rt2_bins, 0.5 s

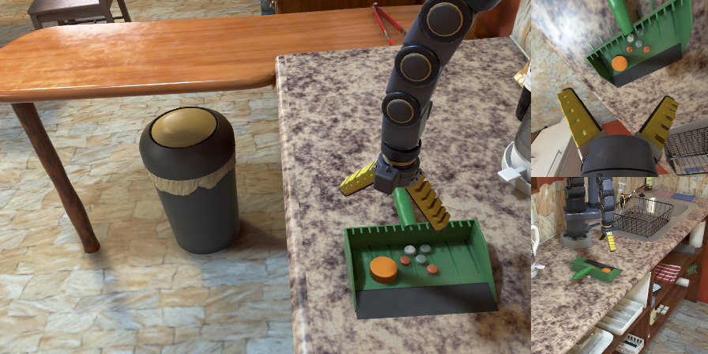R 357 79 144, 1 0 -100, -99 -17 -1, 88. Camera 124 507 635, 55 -50 -67, -72 -69 -8

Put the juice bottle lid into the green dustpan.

0 128 128 133 128 128 128 0
